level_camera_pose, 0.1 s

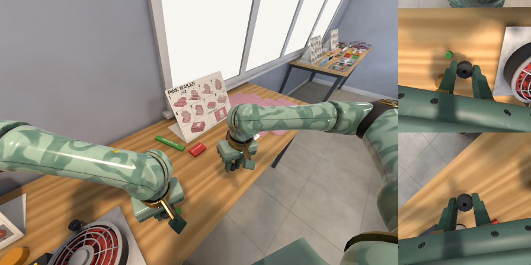R 117 427 290, 0 100 0, -96 0 -29, 26. L -97 443 145, 0 100 0, -88 0 -48, 26. Base. Camera 1385, 0 67 74, 100 0 0
R529607322500600500404500471026 L476611286500600500412500452026 B500500500

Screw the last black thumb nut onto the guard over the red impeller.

R527605319500600500423500436000 L476611286500600500412500452016
